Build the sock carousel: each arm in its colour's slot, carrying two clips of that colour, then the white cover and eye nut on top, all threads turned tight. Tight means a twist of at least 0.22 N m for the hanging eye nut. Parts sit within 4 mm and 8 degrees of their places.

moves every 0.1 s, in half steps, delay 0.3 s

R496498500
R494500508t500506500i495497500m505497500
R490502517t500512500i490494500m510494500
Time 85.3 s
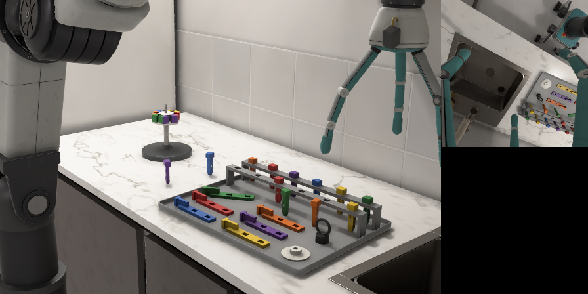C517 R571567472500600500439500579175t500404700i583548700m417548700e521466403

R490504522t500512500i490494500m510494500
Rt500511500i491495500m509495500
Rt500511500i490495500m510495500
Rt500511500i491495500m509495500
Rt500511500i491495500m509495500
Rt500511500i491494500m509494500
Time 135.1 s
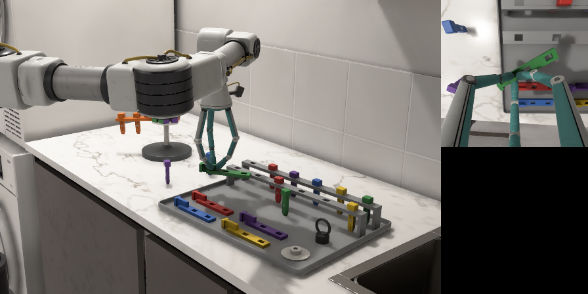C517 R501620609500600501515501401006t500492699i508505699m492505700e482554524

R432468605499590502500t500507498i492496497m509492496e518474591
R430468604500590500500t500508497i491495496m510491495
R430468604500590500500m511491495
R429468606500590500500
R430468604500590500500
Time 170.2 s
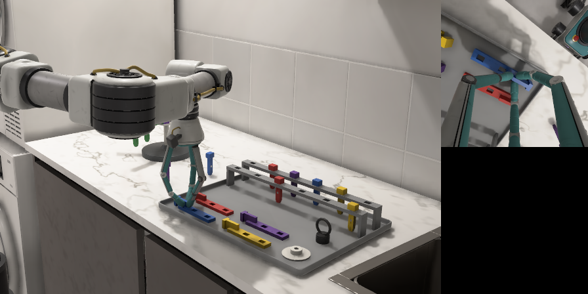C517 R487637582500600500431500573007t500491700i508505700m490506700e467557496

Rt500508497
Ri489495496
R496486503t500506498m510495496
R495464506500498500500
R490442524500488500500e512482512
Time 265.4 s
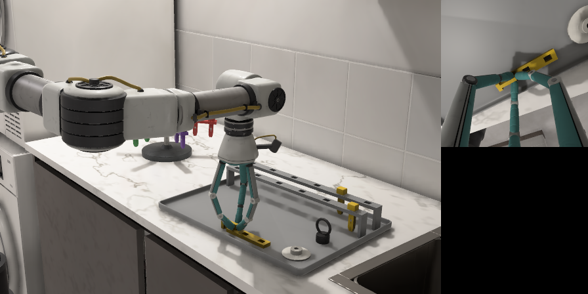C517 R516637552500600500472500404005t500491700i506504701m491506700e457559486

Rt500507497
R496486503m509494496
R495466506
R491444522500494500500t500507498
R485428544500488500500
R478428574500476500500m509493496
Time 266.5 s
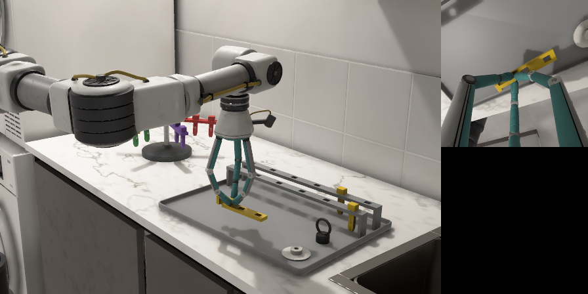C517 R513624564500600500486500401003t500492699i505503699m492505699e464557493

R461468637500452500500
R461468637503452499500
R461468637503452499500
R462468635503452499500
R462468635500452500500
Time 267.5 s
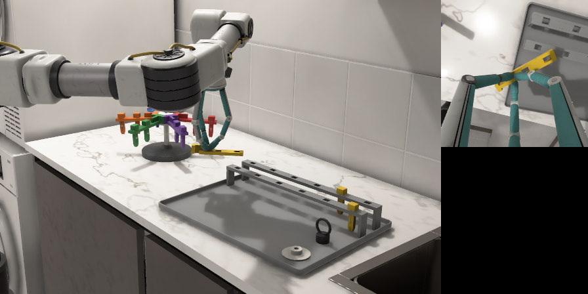C517 R498612619500600500551500414003t500492699i505503699m492505699e486553535

R462468635501452498500
R462468635501452498500
R459468636501452498500
R459468636501452498500
R459470636501452498500
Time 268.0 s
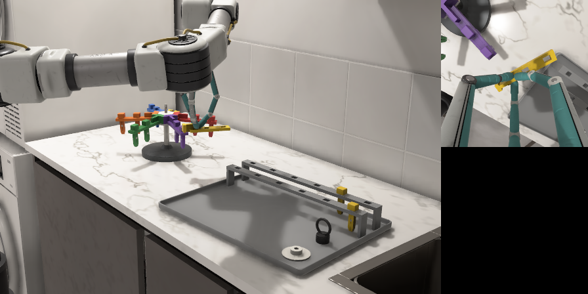C517 R490606647500600501577500436003t500492699i505503699m492505699e488550562

R462470635501454498500
R462470635503454499500t500508497i492495497m509492496
R462472635503454499500e441434622
R462480624503458499500
R469490605501470498500
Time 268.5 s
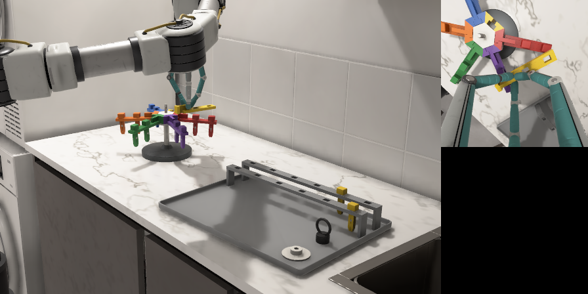C517 R482600675500600500594500465003t500492699i505503699m492505699e481545590

R477508575501480498500
R485526549
R491536527
R495540511t500506498i496497498m508493496
R496534505t500505499i498498499m506494497
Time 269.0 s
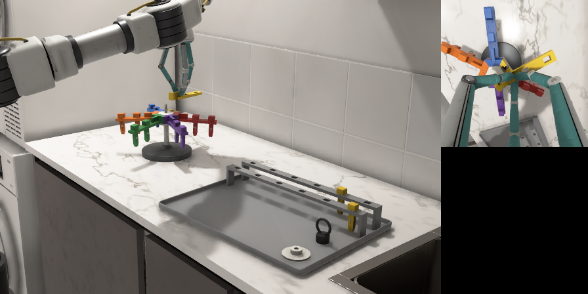C517 R476598697500600500599500489003t500492699i504502699m492505699e471539609

hold
Rt500506498
hold
hold
R498500499505498498500
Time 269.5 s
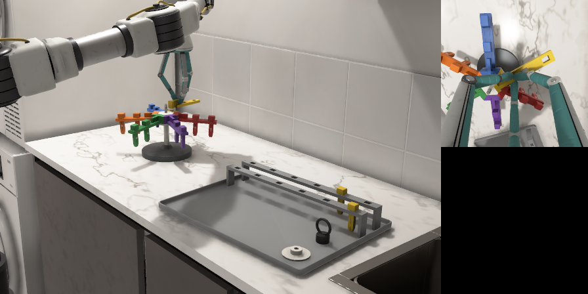C517 R475605699501600501599500490003t500492699i504502699m491505699e471542610

R498502499511496496500
R498504499
R498504499
R497508501
R496510503
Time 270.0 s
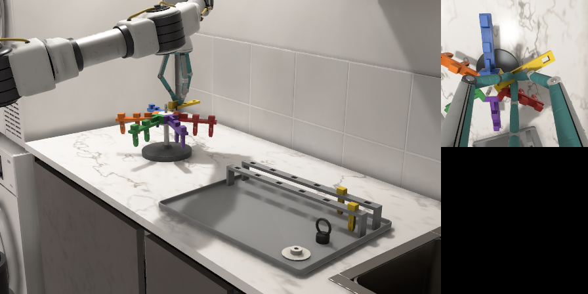C517 R476606699502600504600499491003t500492699i504502699m491505699e473542607

R497508501
R496504500
hold
hold
hold
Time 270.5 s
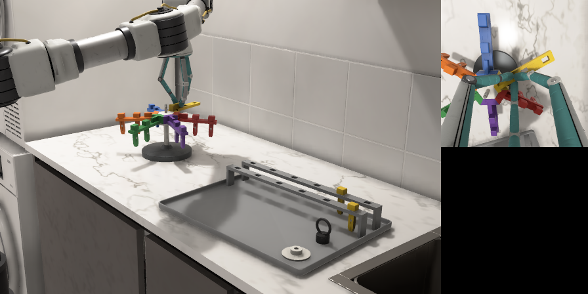C517 R476608700502600505600499491003t500492699i504502699m491505699e473543607

R498508499
R498518499
R498522499
R496518500t500504498i499499499m505495497
R496510500t500501500i499500500m502498500
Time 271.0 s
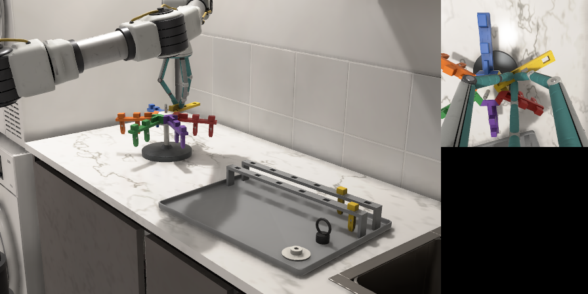C517 R476609699502600505600499491003t500492699i504502699m491505699e473544607

Rt500499500i501500500m499500500
Rt500499500i501501500m499501500
Rt500498500i502501500m498501500
Rt500498500i502501500m498501500
Rt500495500i506504500m495502500
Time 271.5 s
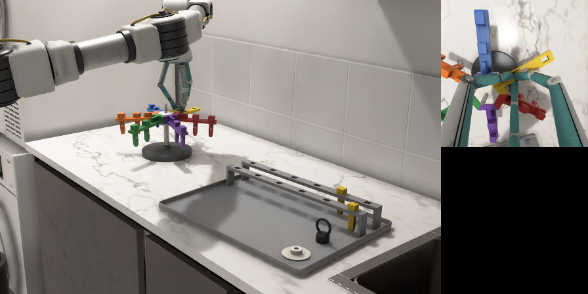C517 R476612699502600505600499491005t500490699i505503699m490506699e474545606

Rt500494500i508505500m495503500
Ri507504500m497502500
hold
hold
hold
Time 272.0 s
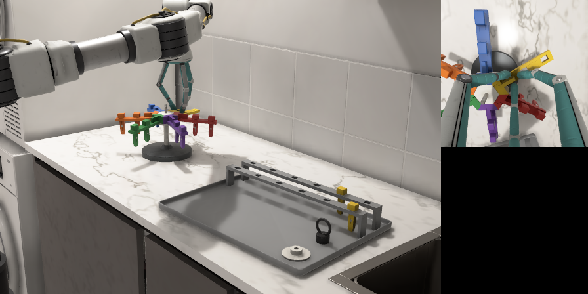C517 R476612699502600505600499491021t500483699i513508699m485509699e474545606

R499480497t500495500i505503500m496502500
R502464492
R510454485500502500500t500496500m497502500
R518458471500504500500
R538472449500514500500
R556486425500524500500
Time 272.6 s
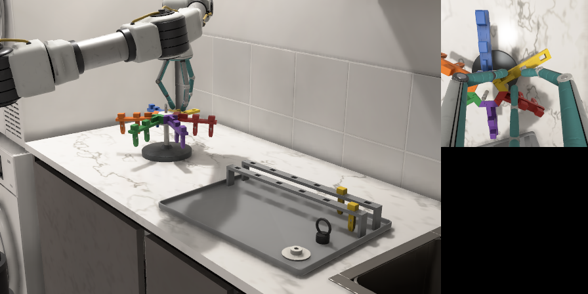C517 R476608698502600506600498491031t500478699i519511699m481511699e474543605

R573498404500536500500
R581504392500542500500
R583506389500546500500
R583508387498548499500
R585508388498548499500
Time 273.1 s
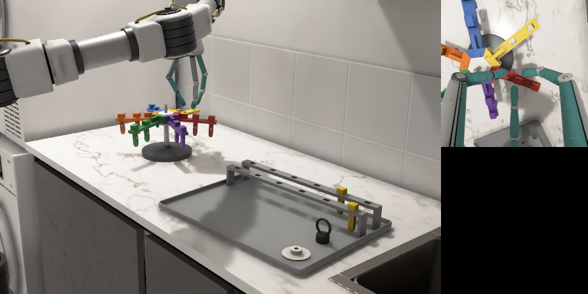C517 R488605684503600506597499474032t500478699i520511699m481511699e480542591

R585508388498548499500
R584508390500548500500e515504409
R583508389500548500500
R584506390500548500500
R583508387500548500500
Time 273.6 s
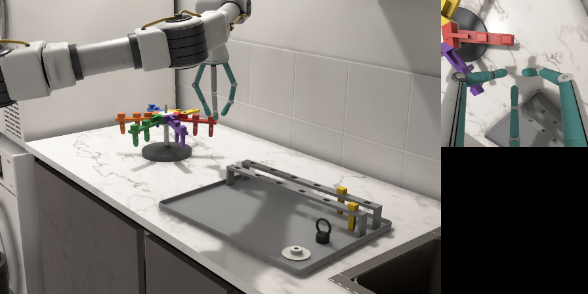C517 R507607661505600504582499443032t500478699i520511699m481511699e486544571

R585508388501548498500
R585508388501548498500
R585506388501548498500
R585506388501548498500
R585508388501548498500
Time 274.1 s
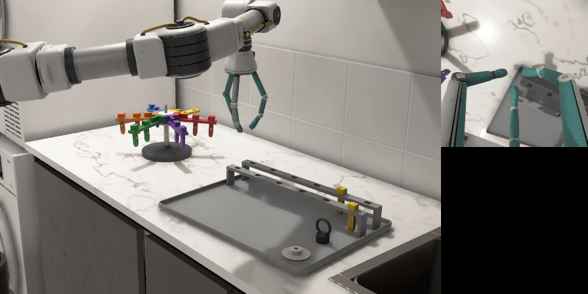C517 R525609638506600503559499419032t500478699i520511699m481511699e487545554

R585508388501548498500
R583508389501548498500
R583506389501548498500
R583506389502548496500
R585506388502548496500
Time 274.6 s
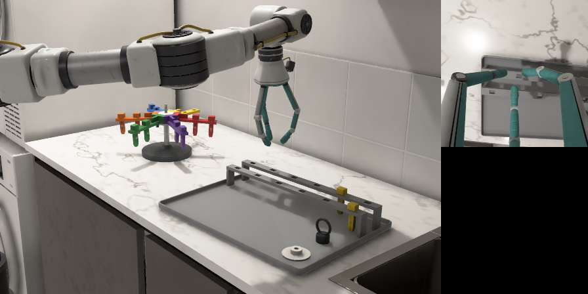C517 R544611616507600502528500404032t500478699i520511699m481511699e486547542

R585506388502548496500
R585506388502546496500
R582508391502546496500e504502506
R576510397502542496500
R561518414499534497500
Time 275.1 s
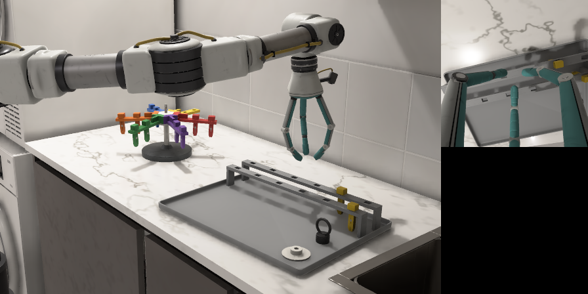C517 R562613593509600501494502400032t500478699i520511699m481511699e486549536

R544526437499522497500
R525534461499512497500
R512534479
R503524493
hold
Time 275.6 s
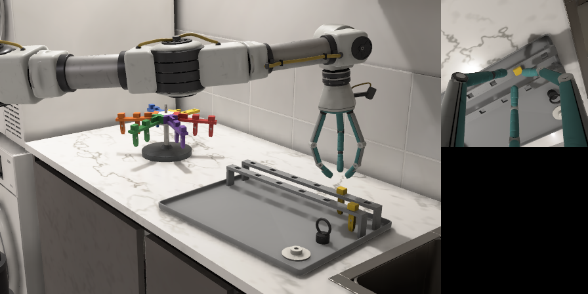C517 R575618576510600500473502404032t500478699i520511699m481511699e486550539

hold
hold
hold
hold
hold
hold
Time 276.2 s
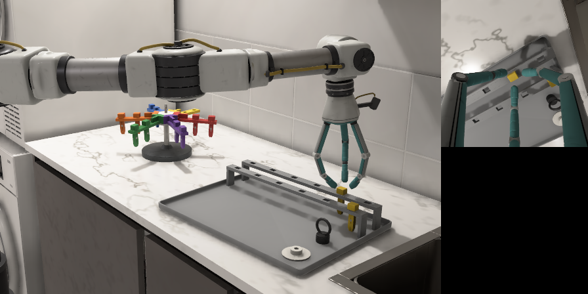C517 R577622575511599500472503404032t500478699i520511699m481511699e486552538

R493494501
hold
hold
R496496500
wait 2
R496500500
R496504500
R496514500
R496524500t500503500i498499500m502499500
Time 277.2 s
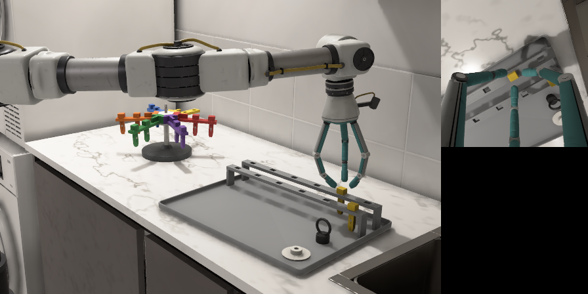C517 R576621575511599500472503404032t500478699i520511699m481511699e486552538

R496522500t500508500i493496500m507496500
R496514500t500501500i498499500m502499500
Rt500505499i492496498m508496498
Rt500504500i497498500m503498500
Rt500504500i497498500m503498500
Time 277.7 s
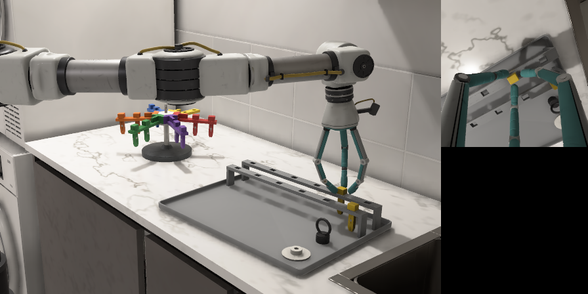C517 R577626575511599500472503404022t500483699i515509699m485508699e486554538

Rt500499500i502501501m499500500
Rt500503499i496498499m505496498
Rt500508497i491495496m510493496
Rt500511496i487493495m513492495
Ri489494495
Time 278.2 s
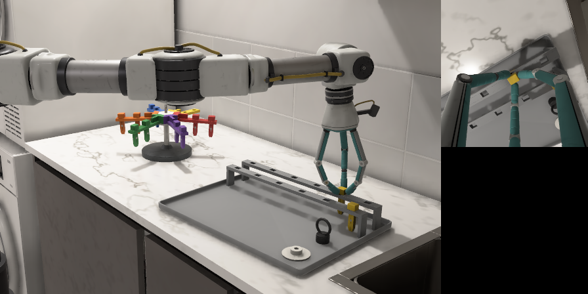C517 R577626575511599500472503404017t500484699i512507699m488508699e486554538

Rt500506498i495496498m508494497
hold
R496484500
R496464500i494497498
R495432502
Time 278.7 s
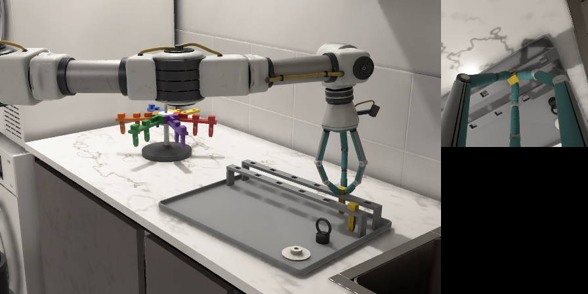C517 R577626575511599500472503404014t500486698i510506698m489508699e486554538

R493400505
R485384517500496500500
R471386533499490502500
R452410557499480502500
R437438580496470503500
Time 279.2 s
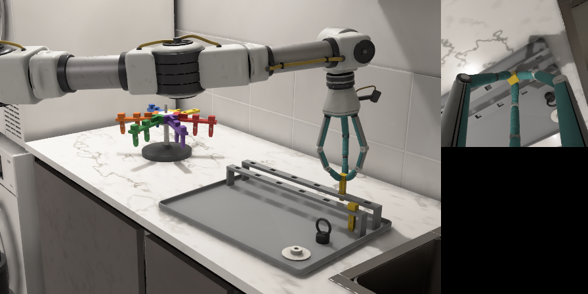C517 R576613576511599500472503404014t500486698i510506698m489508699e486548539

R424462599496462503500
R417478611498456504500
R413486616497454505500
R413488616497454505500m508492496e502496528
R413490616497454505500e504490538
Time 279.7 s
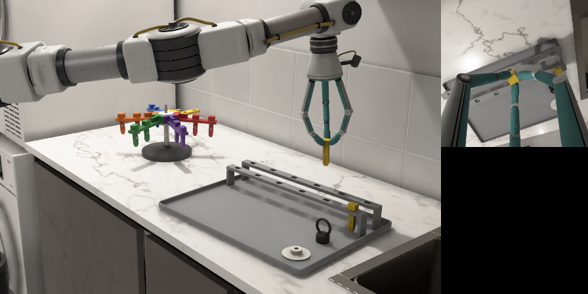C517 R565600592509600500493501400014t500486698i510506698m489508699e485543540

R413490616500456504500
R413488616500456504500
R413488616500454504500
R413488616500454504500
R413490616500454504500
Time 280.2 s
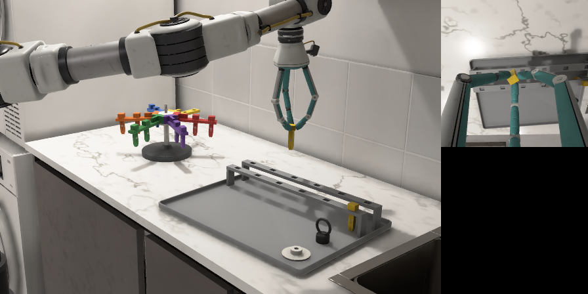C517 R547599615506600501524500403014t500486698i510506698m489507699e486541546

R413490616501454503500
R413490616501454503500
R412490617501454503500
R413490616501454503500
R415490617503454504500
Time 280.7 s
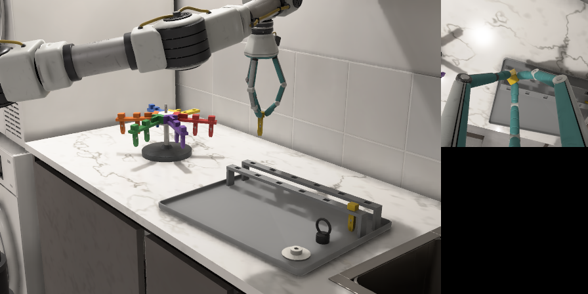C517 R530597639503600502554500416014t500486698i510506698m489507699e486540559

R413488616503456504500
R413488616503456504500
R413490616502454501500
R413490616502454501500i495497499
R413490616504454502500
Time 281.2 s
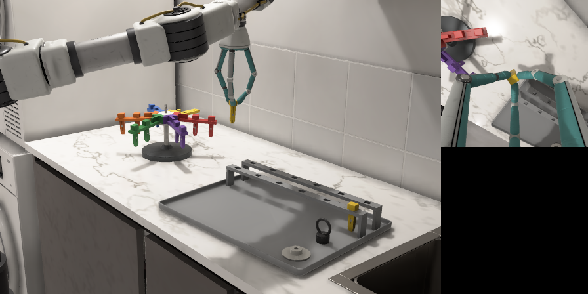C517 R512595662500600504578502438014t500486698i510506698m489507699e484539576

R413490616504454502500
R414494614504454502500
R415496612504456502500
R418498609504460502500
R428504594504468500500
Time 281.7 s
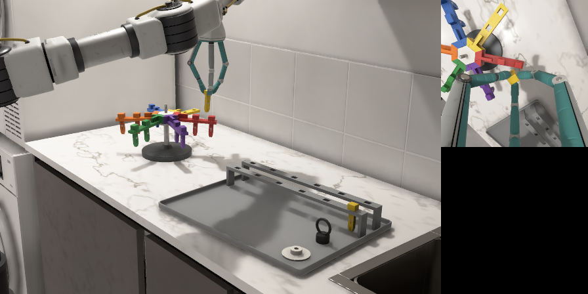C517 R495594686497600505594504466014t500486698i510506699m489507699e477539597

R445510573503478499500
R462520546
R478526527
R488526512
hold
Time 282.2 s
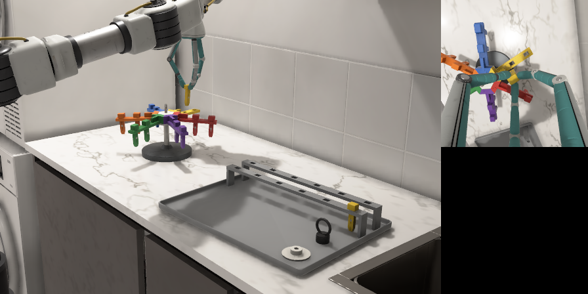C517 R481595704496600505599505487014t500486698i510506699m489507699e468540614

R496506500
hold
hold
hold
hold
R498498499
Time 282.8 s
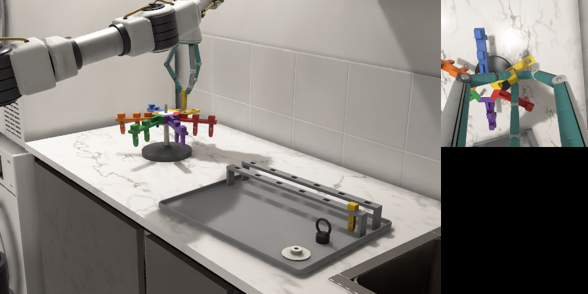C517 R480599705496600506599505487014t500486698i510506699m489507699e467541614

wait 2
R496502498499496497500
R496504498496494494500
R496510498497494492500
R496516500
R494532499
R495546497500500500500
R495554497
R495554497e508524493
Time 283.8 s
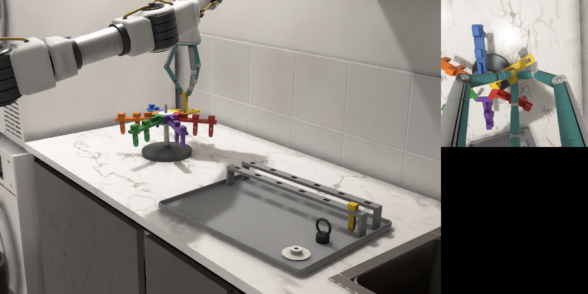C517 R480601705499600504600501490014t500486698i510506699m489507699e468542614

R495544497
R496528498t500504499i497497498m506494497
Rt500501499i499499499m502498499
Rt500499500i500501500m499500500
Ri501501500m499501500
